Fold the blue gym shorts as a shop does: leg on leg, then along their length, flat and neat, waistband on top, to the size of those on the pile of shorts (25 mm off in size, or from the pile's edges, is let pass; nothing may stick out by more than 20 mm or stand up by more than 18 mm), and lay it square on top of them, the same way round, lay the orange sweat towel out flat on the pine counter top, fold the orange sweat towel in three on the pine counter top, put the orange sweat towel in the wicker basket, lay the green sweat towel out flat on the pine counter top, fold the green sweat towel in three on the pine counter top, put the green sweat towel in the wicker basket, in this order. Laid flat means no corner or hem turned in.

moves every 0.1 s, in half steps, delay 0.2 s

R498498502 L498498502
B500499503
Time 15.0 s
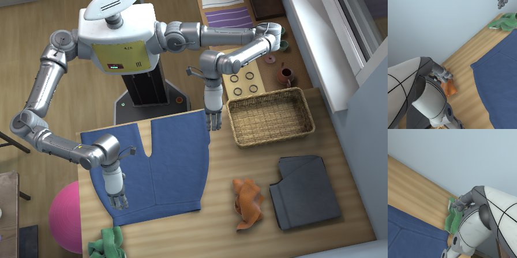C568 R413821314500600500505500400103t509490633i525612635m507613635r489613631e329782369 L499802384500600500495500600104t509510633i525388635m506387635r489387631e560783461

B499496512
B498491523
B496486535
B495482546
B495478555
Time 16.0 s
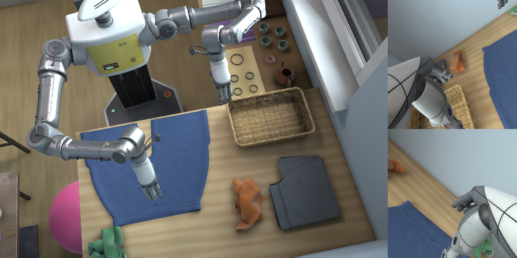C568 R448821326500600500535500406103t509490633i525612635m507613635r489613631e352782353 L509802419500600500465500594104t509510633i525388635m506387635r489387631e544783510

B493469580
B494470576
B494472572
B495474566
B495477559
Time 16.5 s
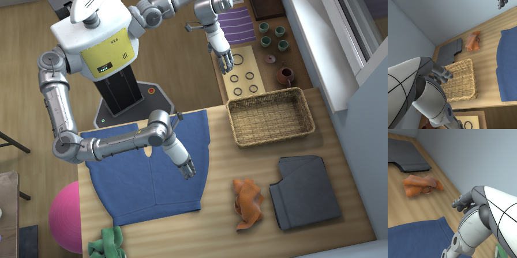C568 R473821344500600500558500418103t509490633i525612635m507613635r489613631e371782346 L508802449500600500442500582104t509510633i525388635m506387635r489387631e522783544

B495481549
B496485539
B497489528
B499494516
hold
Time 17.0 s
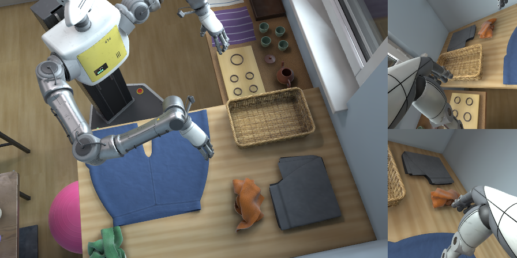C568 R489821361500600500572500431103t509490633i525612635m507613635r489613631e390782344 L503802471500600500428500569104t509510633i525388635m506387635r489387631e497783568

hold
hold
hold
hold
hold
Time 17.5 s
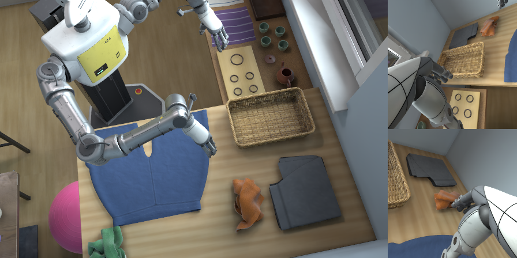C568 R490821363500600500573500432103t509490633i525612635m507613635r489613631e392782344 L503803473500600500427500568104t509510633i525388635m506387635r489387631e493783571

hold
hold
hold
R495500505506500499500
R493504514511498496500e491508494
R490508520517498494500e488510492
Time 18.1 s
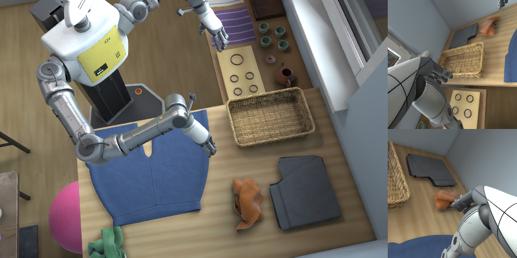C568 R490821363500600500573500432103t509490633i525612635m507613635r489613631e392782344 L503802473500600500427500568104t509510633i525388635m506387635r489387631e493783571

R489508527525498493500e483512489
R487510535533500491500e481518488
R484506540541500489500e474522483
R479502547549502490500e467526478
R476490552557504488500e461522478
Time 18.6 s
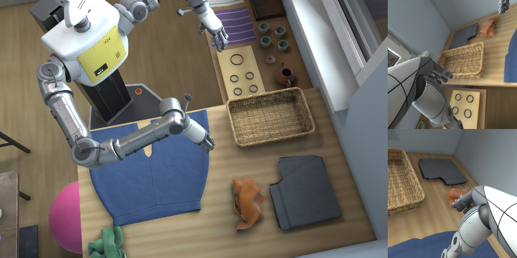C568 R488824371506597522574511434103t509490633i525612635m507613635r489613631e388784341 L503803473500600500427500568104t509510633i525388635m506387635r489387631e493783570

R473484555565508487500e450528476
R470470553573512487500e446534477
R469452547579516488500e442530477
R467440538583520489500e434532477
R468424521590526491500e432532479
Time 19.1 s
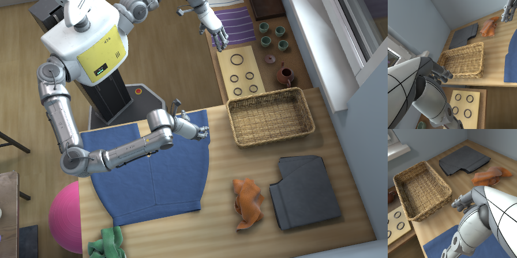C568 R483818387519569570573538443103t509490633i525612635m507613635r489613631e376791335 L503802473500600500427500568104t509510633i525388635m506387635r489387631e493783571

R469412496599532496500e427538483
R471406469604538499500e423536485
R473410438609542502500e416530487
R475418407611548505500e414532491
R474436375614554509500e413530496
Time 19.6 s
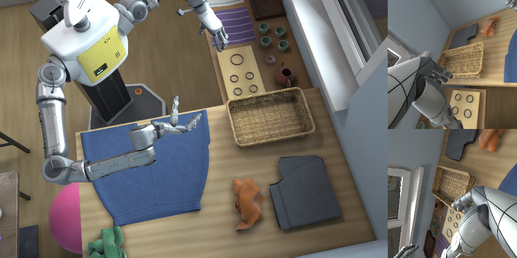C568 R476792386550486586561576477103t509490633i525612635m507613635r489613631e353798329 L503802473500600500427500568104t509510633i525388635m506387635r489387631e493783571

R470464347615558515500e412528500
R461500324617562521500e407518503
R449538315615566523500
R434580313614570529500
R416614321613574532500e415500514
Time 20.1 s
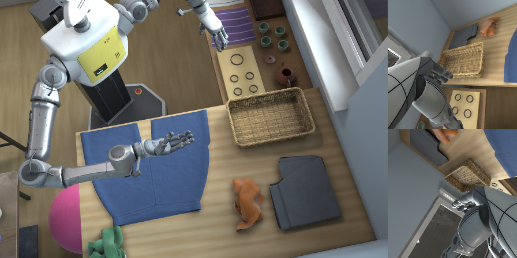C568 R469785341584445504550580533103t509490633i525612635m507613635r489613631e328802329 L503802473500600500427500568104t509510633i525388635m506387635r489387631e493783570

R395642340607576535500e420498517
R377660368600574538500e428490517
R366660395594572538500e438486517
R362648418589568535500e446488517
R367628440582564530500e458488515
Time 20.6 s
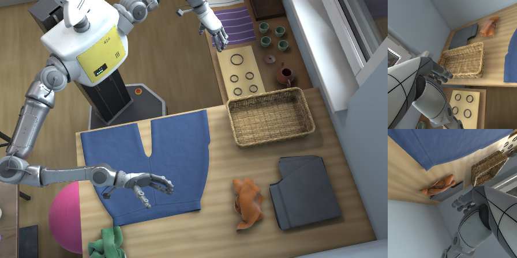C568 R444820301569502428561552559103t509490633i525612635m507613635r489613631e311801332 L503802473500600500427500568104t509510633i525388635m506387635r489387631e493783570

R379606458575558525500e469488510
R396580473570554520500e481490506
R413558483566548513500e487490505
R429538492560542506500e491496504
R441526500556536503500e491496504
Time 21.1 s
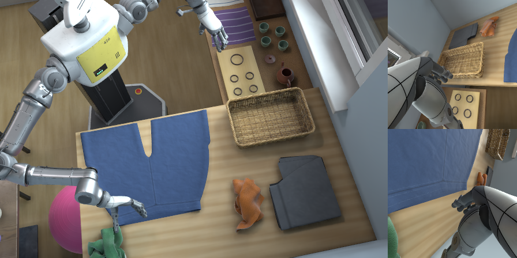C568 R409853288518571432584526548103t509490633i525612635m507613635r489613631e298797337 L503802472500600500427500568104t509510633i525388635m506387635r489387631e493783570

R453516508553532501500e493500504
R464506514549528498500e495502503
R473500518544522497500
R479494519540520496500
R484490520536516495500
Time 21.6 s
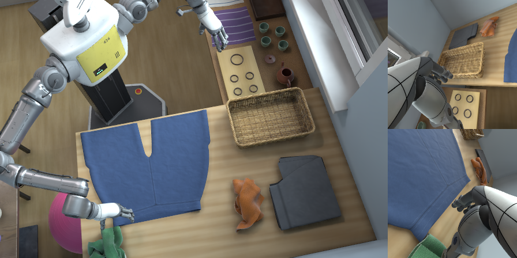C568 R397858291504594465594508532103t509490633i525612635m506613635r489613631e296796338 L503802472500600500427500568104t509510633i525388635m506387635r489387631e493783570

R488488521532514495500
R492488518527510494500
R493488516523508495500
R494490511518506496500
R498490509512504498500
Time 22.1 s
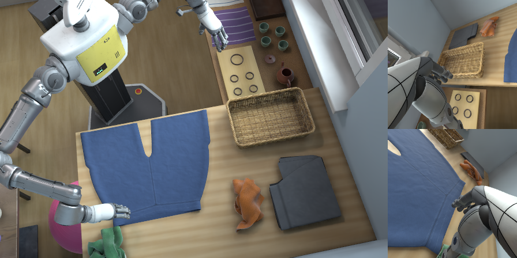C568 R394856297507600496598494519103t509490633i525612635m506613635r489613631e294795339 L503802472500600500427500568104t509510633i525388635m506387635r489387631e493783571

R499494506506502499500
R498496502
hold
hold
hold
hold
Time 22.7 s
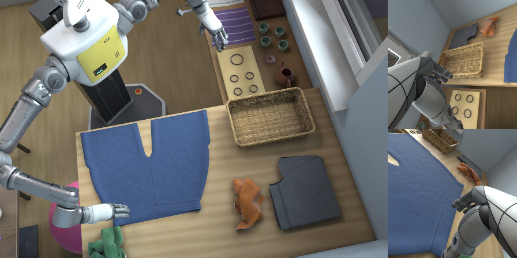C568 R394855299508600501598492517103t509490633i525612635m506613635r489613631e293795339 L503802472500600500427500568104t509510633i525388635m506387635r489387631e493783571

hold
R499496504
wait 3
L496500501
L491504498499502504500
L482510492496506511500
L470518482492508518500e506518491
L453524473489510527500e508520490
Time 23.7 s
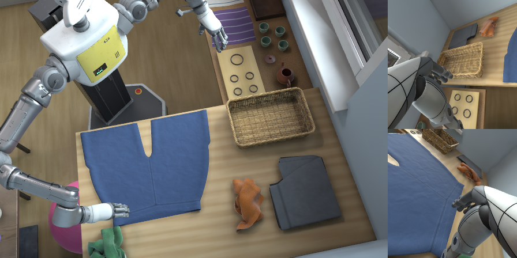C568 R394855299508600501598492517103t509490633i525612635m506613635r489613631e293794339 L501803472498600499428499569104t509510633i525388635m506387635r489387631e494784570

L439524464487514535500e512524487
L424522457483516546500e513530485
L411520453481516555500e516540478
L402510451479516564500e517550474
L393496449477514574500e517558472
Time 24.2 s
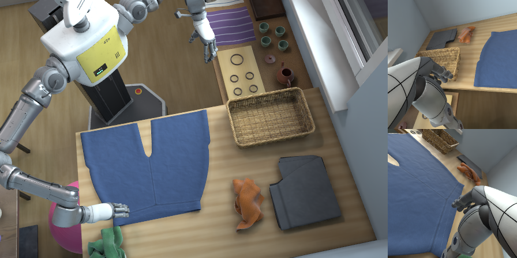C568 R394855299508600501598492517103t509490633i525612635m506613635r489613631e293795339 L487809463471595492437488577104t509510633i525388635m506387635r489387631e496789568

L393480447479510584500e517558466
L399462446481508594500e517562464
L410446443487504603500e517566456
L432436439494498609500e516570450
L459436429504492616500e513572444
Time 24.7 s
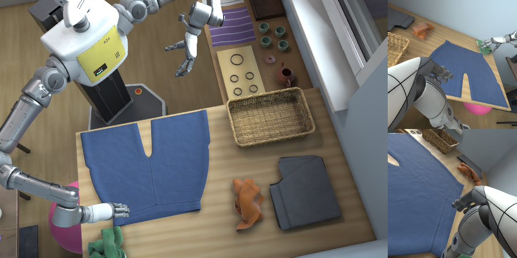C568 R394855299508600501598492517103t509490633i525612635m506613635r489613631e293795339 L458804449416552484463467587104t509510633i525388635m506387635r489387631e500802560

L487450417517488621500e510574441
L510476402532484622500e505572436
L525514384546482623500e502572430
L524566370564484619500e499568425
L500620363582488610500e498562415
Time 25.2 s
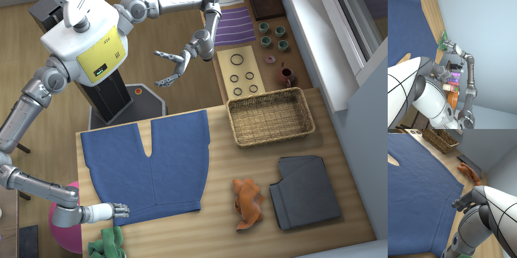C568 R394855299508600501598492517103t509490633i525612635m506613635r489613631e293795339 L449787427413457476507441581104t509510633i525388635m506387635r489387631e504819544

L442646361592504599500e501552387
L365612373584528580500e504532342
L303548400567548557500e505498309
L277502432555556538500e498464296
L275498451561556528500e488438296
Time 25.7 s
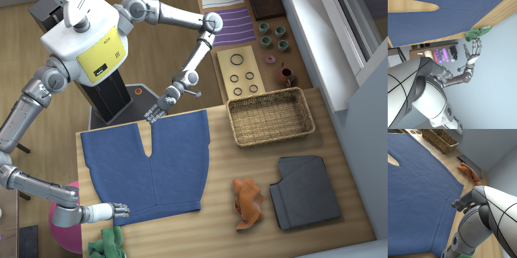C568 R394855299508600501598492517103t509490633i525612635m506613635r489613631e293794339 L436813387471436429575438525104t509510633i525388635m506387635r489387631e504835505

L296518455583546526500
L337540454603528521500
L377550460610510516500
L404552473609498512500e452430387
L416550489604492507500e451430400
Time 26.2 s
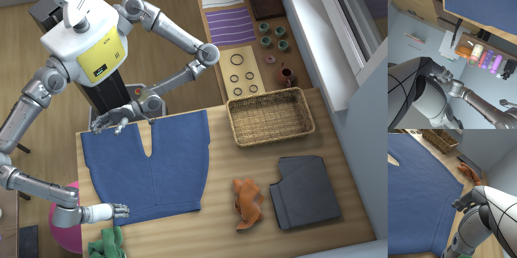C568 R393855299508600501598492517103t509490633i525612635m506613635r489613631e293794339 L388819373455475414587465464104t509510633i525388635m506387635r489387631e497824466

L421550502599486504500e446432409
L426548516594482499500e442440418
L434544524587480494500e442442428
L440542535580478493500e442444437
L447538540574476491500e441450445
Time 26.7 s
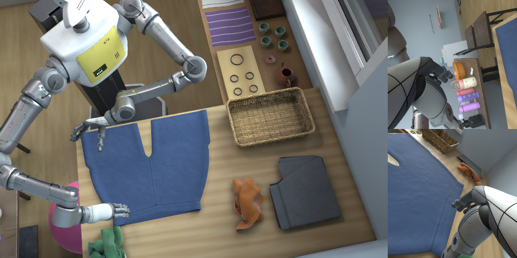C568 R394855299508600501598492517103t509490633i525612635m506613635r489613631e293794339 L366837370462553424592510462104t509510633i525388635m506387635r489387631e483810441

L456534544565476488500e443456453
L462528545556476486500e447464460
L468524543550476485500e450466466
L472520541544478485500e451470469
L477518537536480486500e458478476
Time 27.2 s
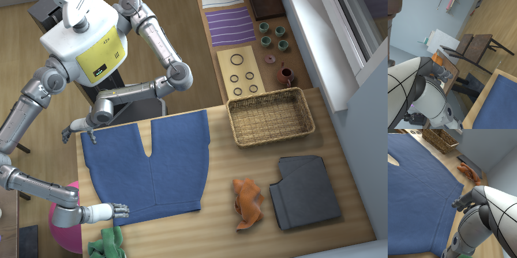C568 R394855299508600501598492517103t509490633i525612635m506613635r489613631e293794339 L354849381482592466598517493104t509510633i525388635m506387635r489387631e468799427

L484514532528482488500e468482482
L489510525522486489500
L492506520516490490500
L493502514509494494500
L496500509
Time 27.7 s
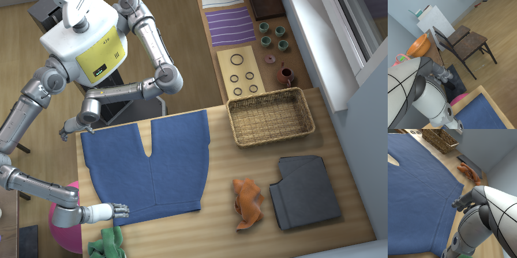C568 R394855299508600501598492517103t509490633i525612635m506613635r489613631e293794339 L349855391498600497599502515104t509510633i525388635m506387635r489387631e457793421

hold
L501500504500500500500
hold
L500498502
R498498502t500503501i500497501m500497500r500497500 L500498502t500497501i500503501m500504500r500504500
R498500502t501507501i500493501m500493500r500493500 L500500502t501493501i500507501m500507500r500507500e498488498
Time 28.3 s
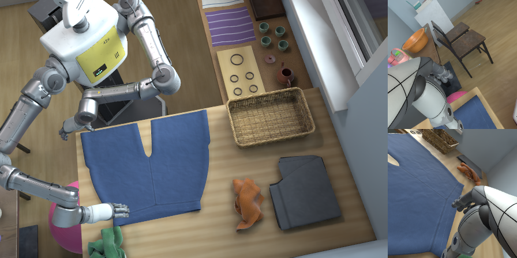C568 R394855299508600501598492517103t509490633i525612635m506613635r489613631e293794339 L348855393500600500599500517104t509510633i525388635m506387635r489387631e456792421

R498502502t502510500i500490500m500490500r500490500 L498504502t502490500i500510500m500510500r500510500e495476497
R500506502t502511500i500490500m500489500r500489500 L498508502t502489500i500510500m500511500r500510500e491478496
R498508502t502509499i500491499m500489500r500489500e504512499 L499510504t502491499i500509499m500511500r500511500e495486495
R498510502t501509500i500491500m500489500r500489500 L499512504t501491500i500509500m500511500r500511500e493488497
R499518504t502510500i500490500m500489500r500489500 L501516504t502490500i500510500m500511500r500511500e493492497
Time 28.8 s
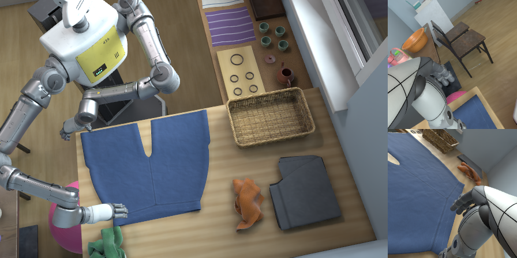C568 R393856298508600501598492517080t511503634i525599636m506599635r489600631e293795339 L348857392500600500599500517080t511497634i525401636m506401635r489400631e455788420

R498514502500502502500t502510500i500489500m500489500r500489500 L500516502t502490500i500511500m500511500r500511500e495488495
R498518502t502511500i500489500m500489500r500489500 L499520504t502489500i500511500m500511500r500511500e495496495
R498520502t500503500i500498500m500499500r500495500 L499520504t501496500i500504500m500505500r500505500e493506495
R498522502t501515498i500493499m500496499r500496500 L498520502t500497500i500504500m500504500r500504500
R498520502t500499500i500498500m500498500 L498522502t500497500i500503500
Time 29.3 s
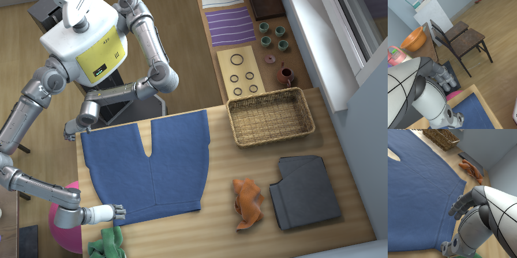C568 R393862299507600502598493516051t513517634i525584636m506584635r489583631e294798339 L348862393500600500599500517050t513483634i525416636m506417635r489416631e454787419

R498520502t500502500i500496500m500496500 L499522504500500502500
R496520503t500506500i500495500m500497500 L499520504t500495500i500503500m500502500
R498520502t501520497i499489498m500495499 L499520504t500500501i500501500m500501500
R498518502498500502500t500500501i500499500m500499500 L499520504t500500501
R498516502t499493501i500504500m500501500 L499518504t500501500m500499500
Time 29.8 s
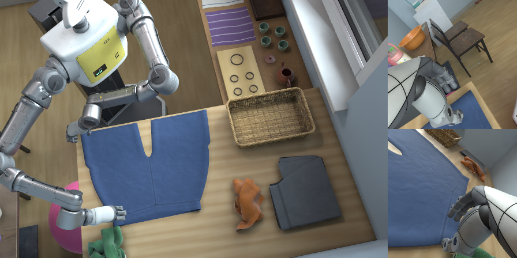C568 R392868298507600502598493516035t515528633i525577635m506580635r489582631e294801339 L347868393500600500599500517043t514479634i525420636m506419635r489418631e453792419

R498514502i501507501 L498516502e500522502
R498512502 L498514502e503526504
R498510502 L501512504
R498508502 L501508504
R498504502 L498504502
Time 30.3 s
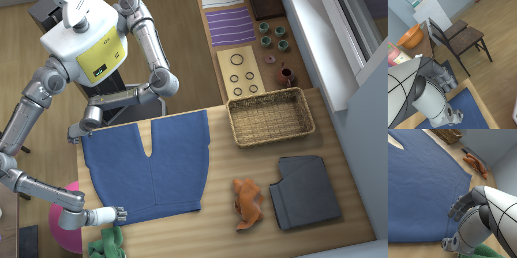C568 R392872298506600501598494516044t514521634i525581635m506581635r489582631e295803339 L347872393499600500599501517044t514480634i525419636m506419635r489418631e453797420

L498502502
R500498502
hold
hold
hold
hold
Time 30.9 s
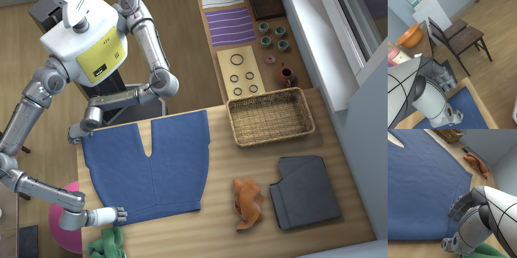C568 R392873298506600501598494516044t514521634i525581635m506581635r489582631e295804339 L347873393500600500599500517045t514480634i525419636m506419635r489418631e453798420

hold
R501496504 L499496506
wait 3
R499500504 L500500502
R499502504 L500502502
R500504502 L501504504
R500504502 L501504504
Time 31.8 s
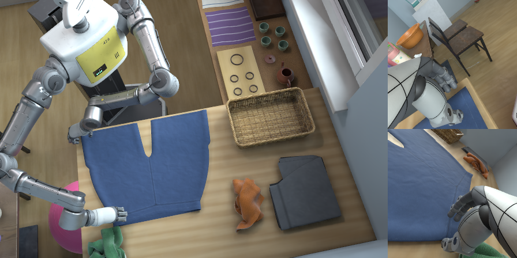C568 R392874298506600501598494516044t514521634i525581635m506581635r489582631e295804339 L347873393500600500599500517045t514480634i525419636m506419635r489418631e453798420

R501504504 L498504502
R501504504 L498504502
R500504502
R500504502 L501502504
R501504504 L501502504
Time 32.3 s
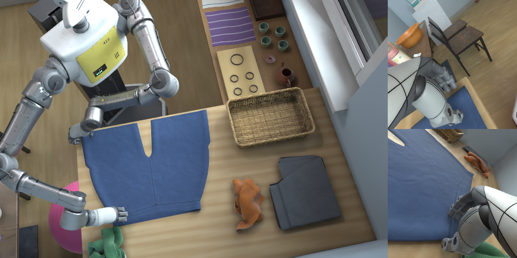C568 R392875298506600501598494516044t514521634i525581635m506581635r489582631e295805339 L347875393500600500599500517045t514480634i525419636m506419635r489418631e453799420

R499504504 L500502502
R498504502 L500502502
Rt500499500
R501504504
L498500502
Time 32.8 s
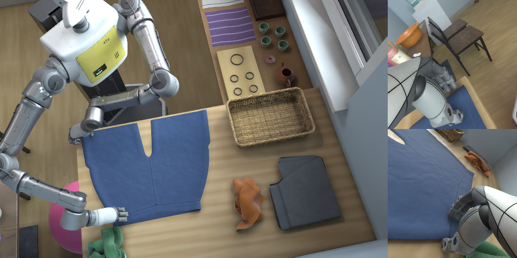C568 R392876298506600501598494516043t514521634i525581635m506581635r489582631e295806339 L347875393499600500599500517045t514480634i525419636m506419635r489418631e453800420

hold
hold
hold
L500500502
R500504502500500500500m500500501 L500502502
R500504502500500502500t500498501 L500502502
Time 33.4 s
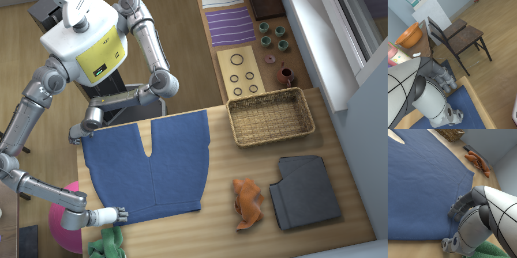C568 R392876298505600501598495516044t514521634i525581635m506581635r489582631e295806339 L347876393500600500599500517045t514480634i525419636m506419635r489418631e453800420

R501504504500500502500 L500502502
R501504504500500502500 L500502502
R498504502498500502500
R498504502498500502500m500501500 L500502502
R498504502500500502500 L500504502
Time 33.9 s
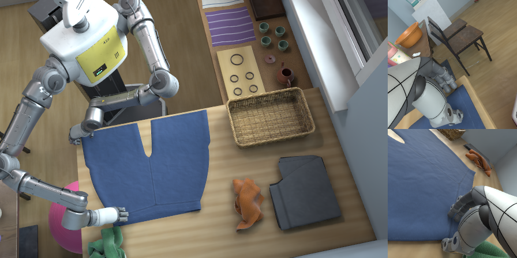C568 R392876298503600500599497516044t514521634i525581635m506580635r489582631e296806339 L347876393500600500599500517044t514480634i525419636m506419635r489418631e453800420

R501504504501500504500t500502500m500499500r500497500 Lt500499500i500501500r500503500
R501506504500500502500t501507499i499497500m500498500r500494500 L503502504t500495500i500503500m500502500r500507500
R503504504t501514497i499493499m500496499r500494500 Lt500499500i500502500r500501500
R503504504t502523495i499489498m500494499 L505502503t500497500i500502500m500504500r500501500
R503504504t503529491i499483496m500491498r500497500 Lt501487498i500508499m500504499r500503500
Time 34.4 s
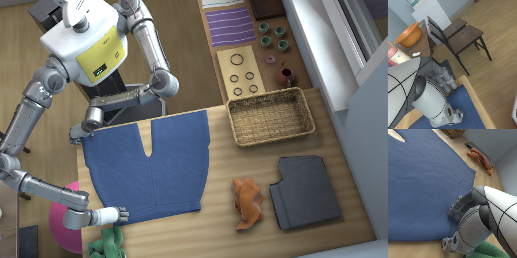C568 R393876298502600500599498516037t515526634i525579635m506579634r489577631e297806338 L348876393500600500599500517041t514478634i525422636m506420635r489423631e453800420

R501504504t501521493m500492499r500497500 L505504503t502474493i499515496m500507498r500505500
R501504504t500514495i499488497m500492499r500495500 Lt504464488i498521494m500510497r500506500
R503504504t498503500i499494499m500495500r500495500 L503502504t503471490m500510498r500505500
Rt498502500m500495500r500495500 L503500504t500484494i499510497m500508498r500505500
R502504502t498498502i500496500r500496500 L505502503t499492498i500508499m500505500r500506500
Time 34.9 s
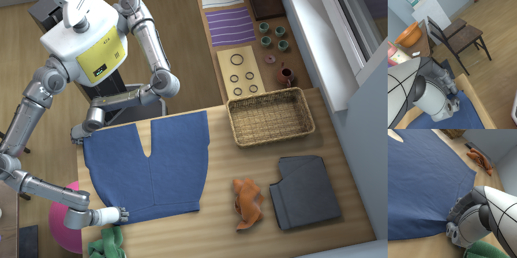C568 R394877299502600500599498516001t519550627i524566632m506570633r489572631e297806338 L348877393500600500599500517002t519452627i523437632m506429633r489427631e454801421

R502504502t498499502m500497501r500496500 L505504503t499494498m500504500r500505500
R503504504t498498502i500497500 L505504503t499496500i500507499r500505500
R503506504t499505499i500495499m500496500r500497500 L505504503t499496499i499507498m500503500r500505500
R505506503t499505498m500496500r500497500 L505504503t499499500i499506499r500504500
Rt500509496i500494498m500495499 L507506503t499497499r500503500
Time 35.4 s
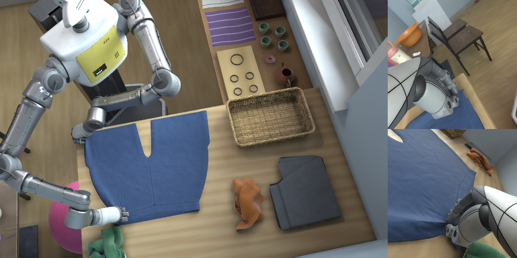C568 R395877299502600500599498516002t518546630i524563633m506566633r489566631e298807338 L349877394499600500599501517000t519451629i524437634m506435633r489435632e455801421

R503504504t500509496i499494498r500498500 L507506503t499497500r500502500
R503504504t501517493i498489496m500494498 L507506505t500489496i499511496m500504499
R505504503t501518492i498488496 L507504505t500488495m500505499r500502500
Rt502521490i498486495m500493498r500499500 Lt501482491i498516494m500507498
R504504501t502522489i498485494m499493498r500499500 L505506503t501481491m500507498r500502500
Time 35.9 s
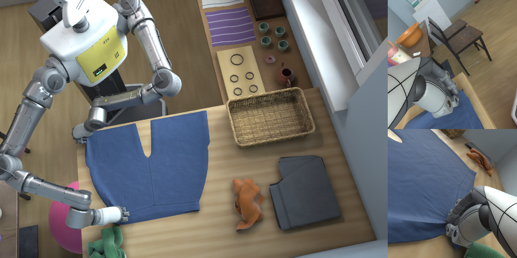C568 R395877299502600500599498516000t518548630i524562633m507563633r489563631e298807338 L350877394499600500599501517000t519452630i524438634m506436634r489438632e456801421

R505504503t502523489i498484494m499493498r500498500 L507506503t502479490i498517493m500507497
R505504503t502523489m499493498 L509504502t502478489i498518493m499508497r500502500
R505504503t502524488i499483493r500498500 Lt502478489i497519493
Rt502524488m500493498r500498500 L503506504t502478489m499509497r500502500
Rt502524487i498482493m500493497 Lt502477488i496519492
